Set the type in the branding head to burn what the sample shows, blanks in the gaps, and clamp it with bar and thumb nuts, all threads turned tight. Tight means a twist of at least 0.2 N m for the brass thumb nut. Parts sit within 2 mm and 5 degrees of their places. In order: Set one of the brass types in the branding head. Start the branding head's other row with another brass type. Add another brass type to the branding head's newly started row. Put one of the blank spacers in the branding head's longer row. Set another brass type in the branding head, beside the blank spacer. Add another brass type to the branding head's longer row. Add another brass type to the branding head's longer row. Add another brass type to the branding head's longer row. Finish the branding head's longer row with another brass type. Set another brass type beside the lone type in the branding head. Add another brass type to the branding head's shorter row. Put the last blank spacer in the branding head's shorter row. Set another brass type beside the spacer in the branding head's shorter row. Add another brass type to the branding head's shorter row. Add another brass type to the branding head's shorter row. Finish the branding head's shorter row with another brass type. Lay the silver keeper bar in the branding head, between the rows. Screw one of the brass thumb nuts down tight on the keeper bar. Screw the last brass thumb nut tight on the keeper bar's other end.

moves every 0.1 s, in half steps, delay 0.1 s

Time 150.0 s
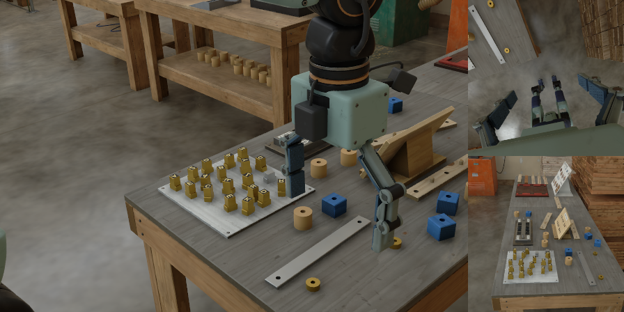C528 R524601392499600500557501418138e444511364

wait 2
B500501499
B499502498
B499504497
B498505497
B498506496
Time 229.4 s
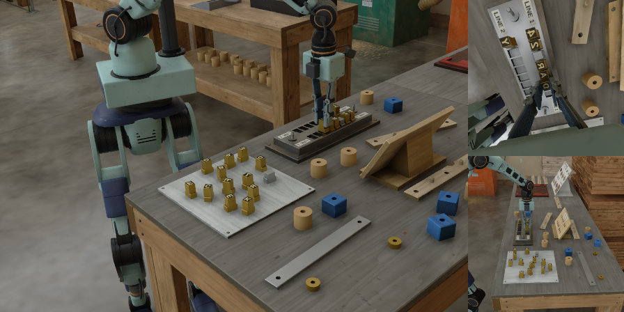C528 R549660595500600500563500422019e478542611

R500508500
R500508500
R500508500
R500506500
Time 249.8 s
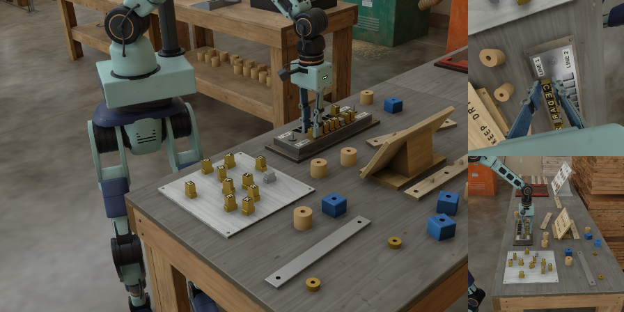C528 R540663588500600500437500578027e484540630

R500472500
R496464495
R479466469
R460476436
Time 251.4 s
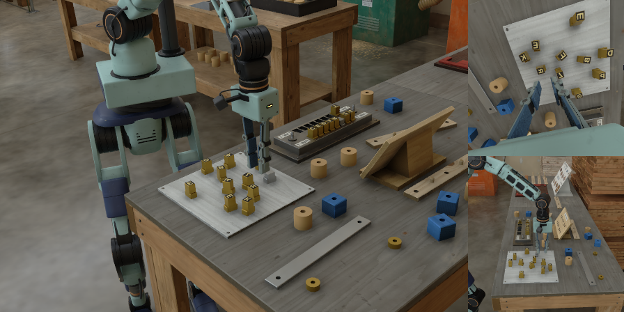C528 R501655529500600501436500577027e468543597

R495524491
hold
hold
R501500502
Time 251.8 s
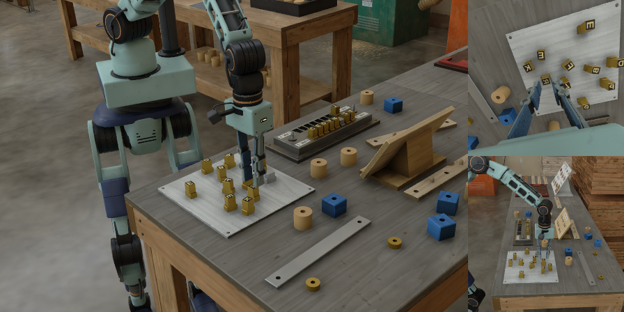C528 R498660525500600500437500577027e468546594

hold
hold
hold
R500512500
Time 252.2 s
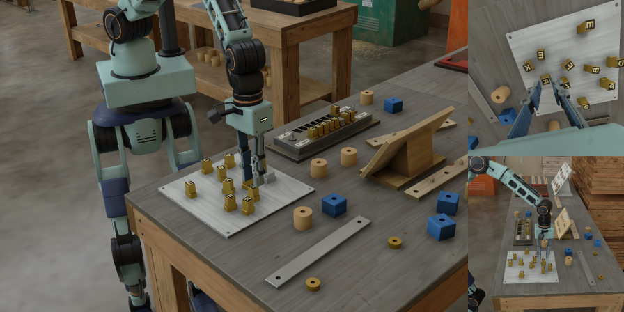C528 R499660525500600500437500577027e468546594

R500526500500498500500
R500530500
R501524502
R501516502
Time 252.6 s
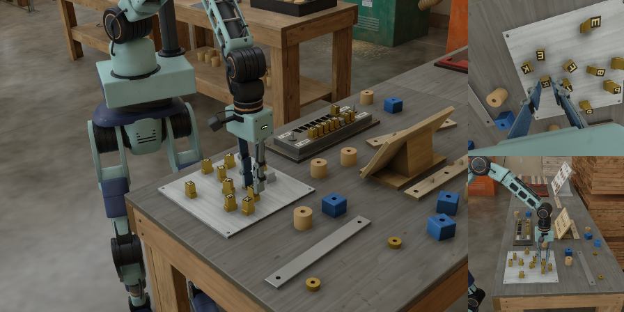C528 R499665525500600500436500577027e469548593

R500508500
R500504500
hold
R500500500500500500486
hold
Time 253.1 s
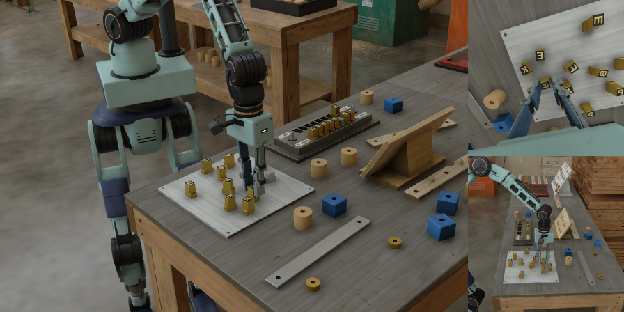C528 R499667525500600500436500577027e469549592

hold
hold
hold
R500500500500500500492
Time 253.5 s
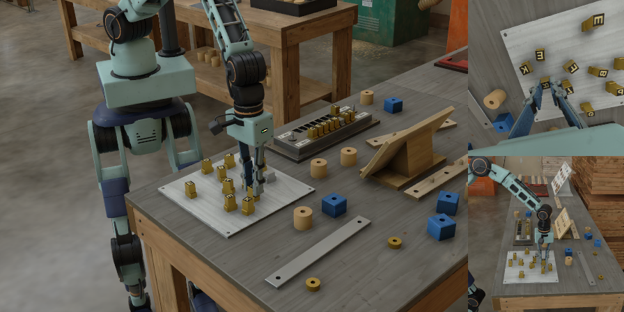C528 R499667525500600500436500577019e469549592

hold
hold
R500490500
R500478500
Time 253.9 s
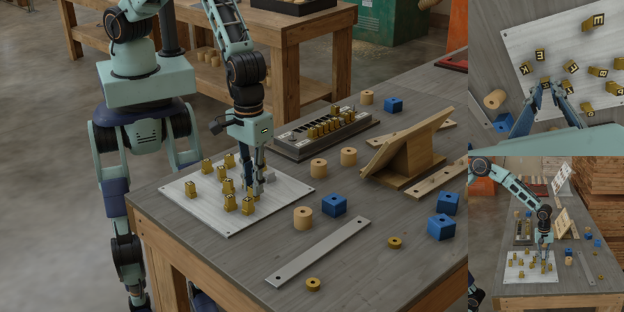C528 R499667525500600500436500577019e469549592

R500458500
R503440503500498500500
R514430519500486500500
R526430541500470500500
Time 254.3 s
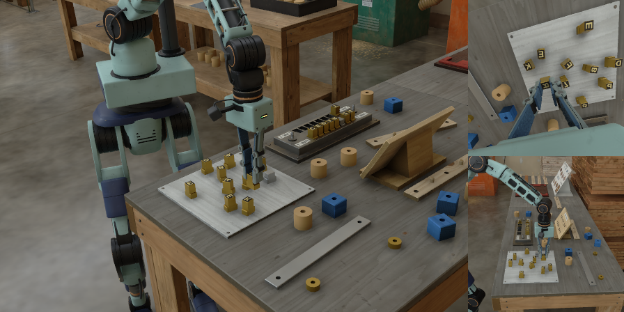C528 R499657526500600500434500576019e467544595

R537452560501448502500
R545478573501430502500
R548496576501424502500
R548498576502424499500
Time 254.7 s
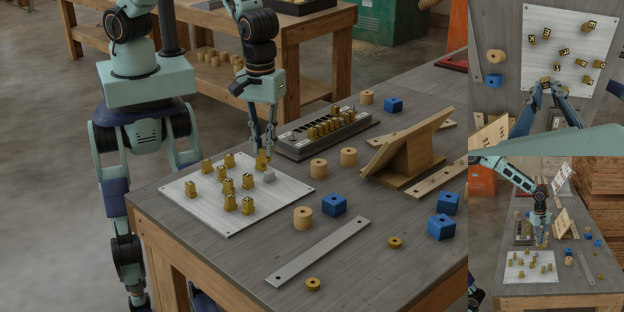C528 R507648539500600499409500542019e465536603

R546498576502422499500
R546498576502422499500
R548498576500422500500
R548498576500422500500
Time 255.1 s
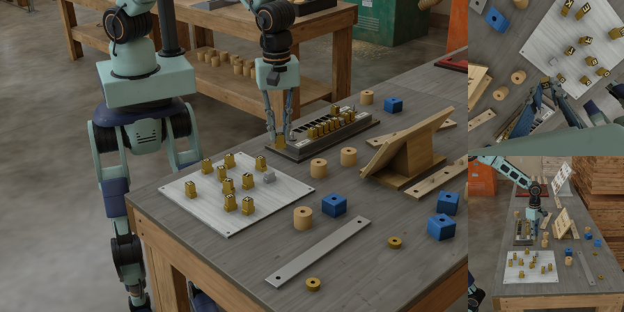C528 R518648556500600500401500484019e465532608

R546498576502424501500e508494523
R546498576502422499500
R548498576502422499500
R546498576500422500500
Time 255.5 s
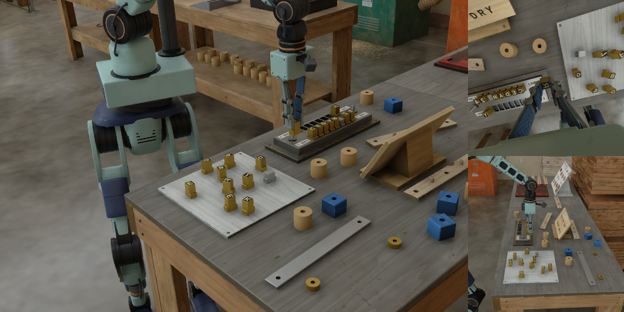C528 R528648573500600500427500431019e466531613

R548498576500424500500
R546500576500424500500
R546500575500422500500
R546498576502422499500
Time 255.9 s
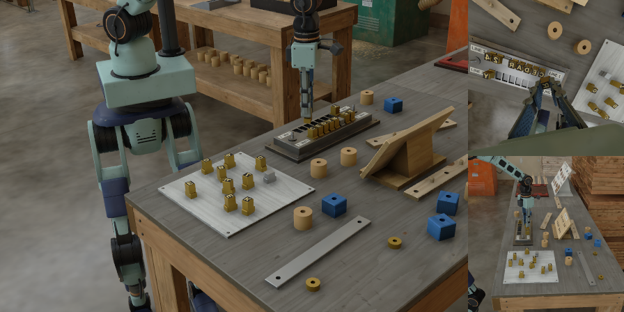C528 R538648589500600500478500402019e469531616

R548498576502422499500
R549498578501422498500
R549500580499426498500
R550504584499430498500
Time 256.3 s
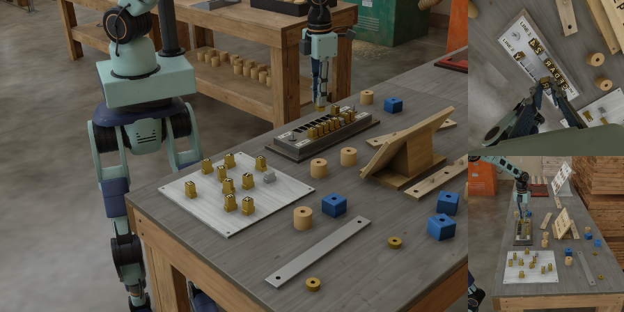C528 R549648606500600500536500407019e473534617

R543518571500452500500
R531530552500476500500
R516536527
R504534507
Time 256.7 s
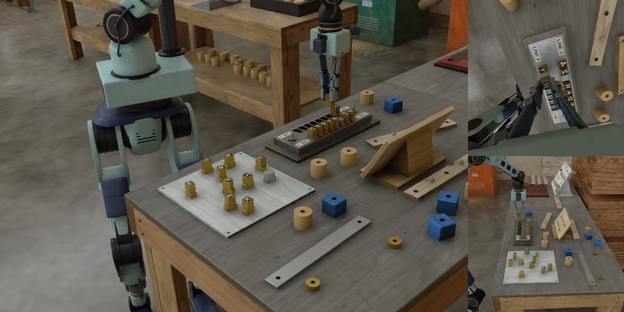C528 R557652619500600500563500422019e480540621

R500530500
R500522500
R500514500
hold
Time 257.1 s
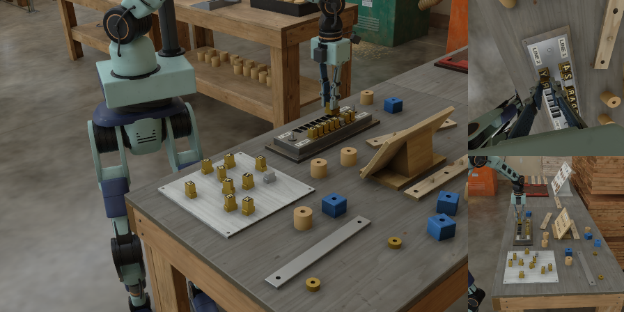C528 R557658620500600500562500422019e482542620

R500500500
hold
R500498500500498500500
hold
hold
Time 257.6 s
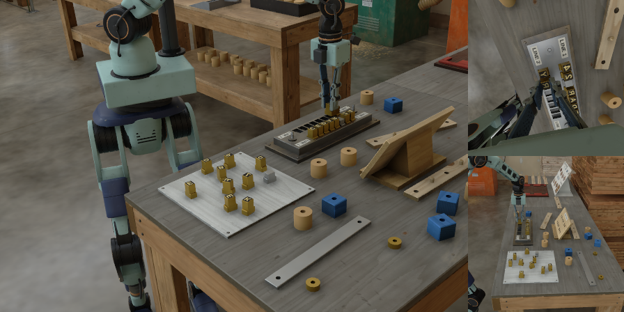C528 R557659620500600500563500422019e483543620

R500500500
hold
R500504500
R500508500500498500500
R500510500
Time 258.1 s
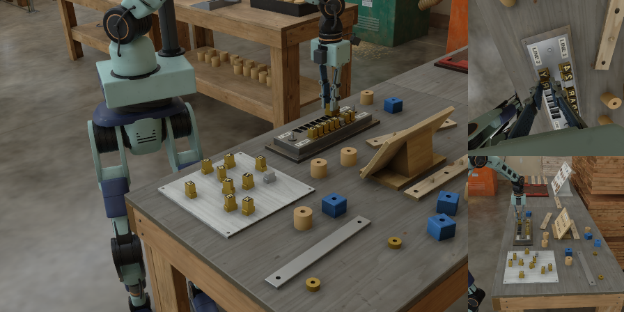C528 R557659619500600500563500422019e483543620

R500510500
R498510501
R500510500
R500510500
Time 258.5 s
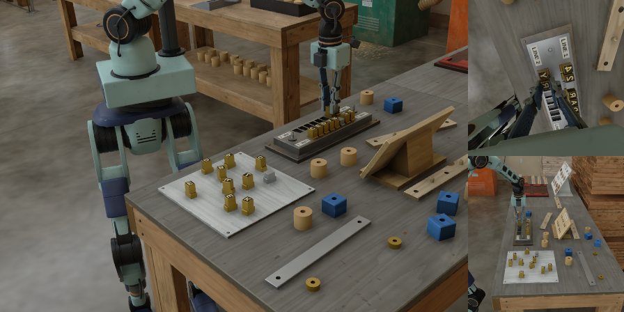C528 R557662620500600500564500423019e484544620

R500506500
R500502500
R500500500
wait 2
R500502500500500500510
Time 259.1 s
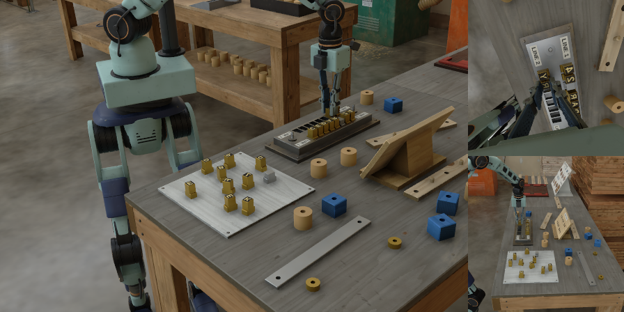C528 R557663620500600500564500423019e484545620

R500500500500500500508
hold
hold
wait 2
R500494500
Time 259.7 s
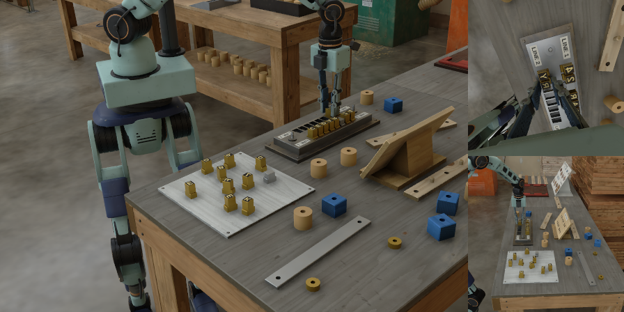C528 R557663620500600500564500423027e484545620

R500484500
R500472500
R495464495500502500500
R469466477500508500500
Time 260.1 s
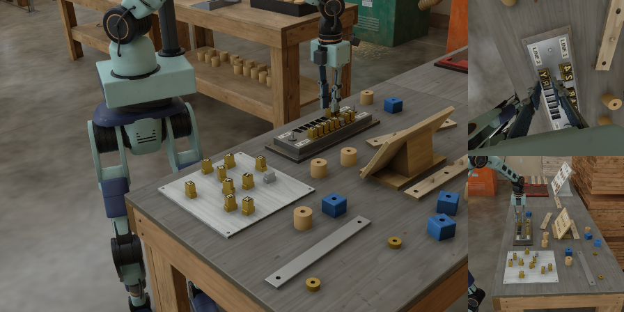C528 R557659619500600500564500423027e483543620

R438474457500518500500
R411486440500536500500
R400496432501552502500
R397500429501562502500
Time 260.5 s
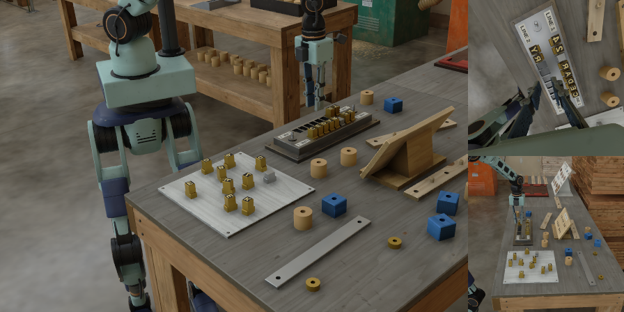C528 R542654609501600499547499412027e473534618

R397500429501564502500
R396498431501562502500
R393500428500564500500
R395500429500564500500
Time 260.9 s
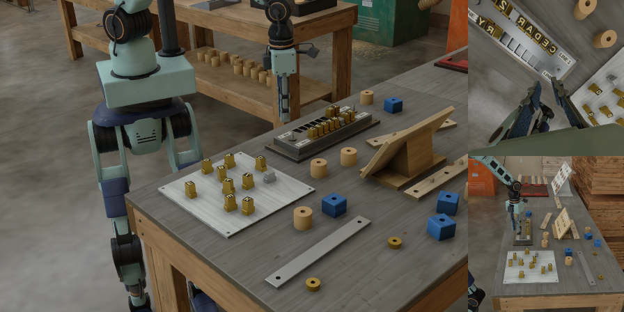C528 R519654594500600500500500400027e461525617

R395500429501564502500
R395500429501562502500
R395500429501562502500
R395500429501564502500
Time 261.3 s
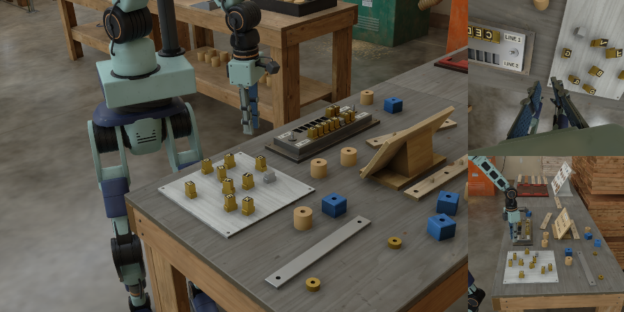C528 R496654579501600500454500411027e450520615

R398502431501562502500
R405506435499550502500
R416514444499538502500
R444526464501522502500
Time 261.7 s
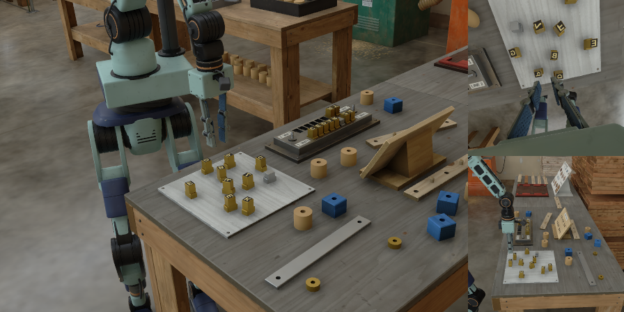C528 R475655565500600500422500438027e443519612

R472532481500508500500
R490524492498502501500
hold
hold
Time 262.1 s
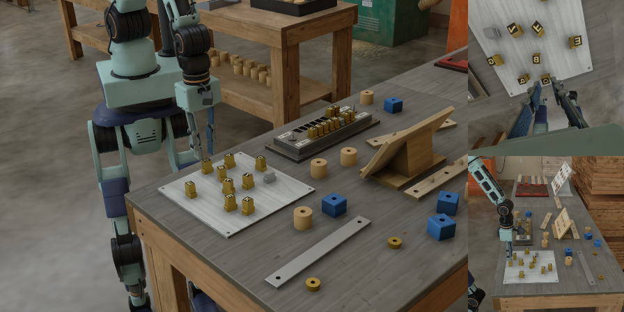C528 R469660561500600500417500444027e442521607

R500500500
hold
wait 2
R502514499
R501526498
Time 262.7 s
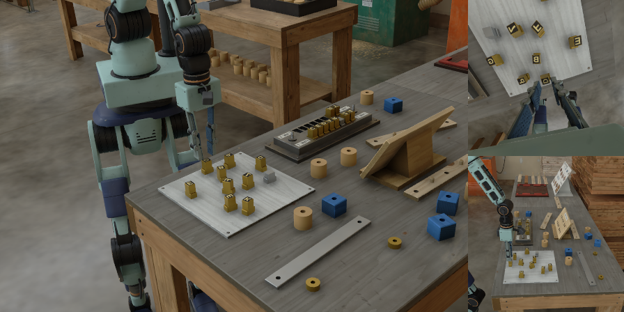C528 R469660561500600500418500443027e442521607

R499528498
R498524501
R501516502
R500508500
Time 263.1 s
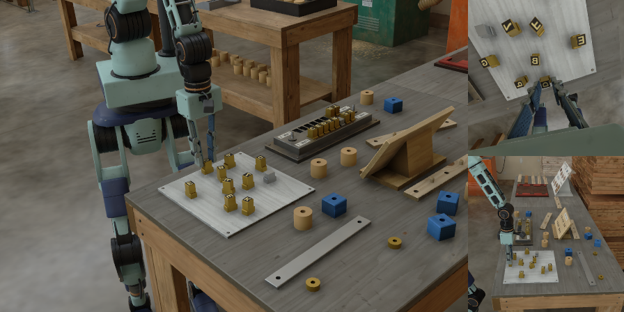C528 R469666561500600500418500443027e444524604

R500502500
hold
R500500500500498500486
hold
